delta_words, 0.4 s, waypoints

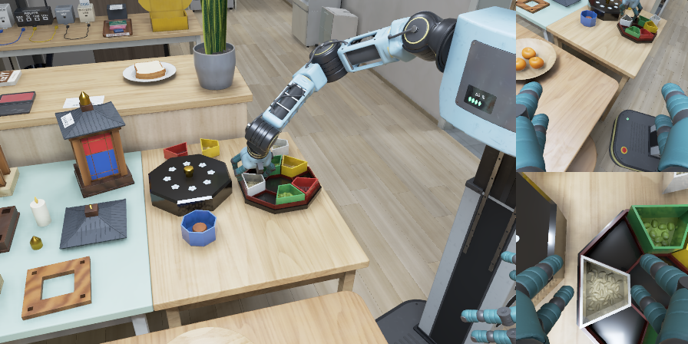R -19 736 1065, -13 85 51, 97 0 25, 74, tips 19 -46 131, 19 45 131, -19 39 132, -19 -39 132. L 350 515 422, -54 54 65, 69 -15 70, 112, tips 19 66 131, 19 -66 131, -19 -66 131, -19 66 131. Base. Camera 1611, 0 57 82, 100 0 0

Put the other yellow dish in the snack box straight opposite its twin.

R left 31 up 48 near 19 tipaway 2 cw 2t500499500m500506499r500494499 L right 0 B500500500
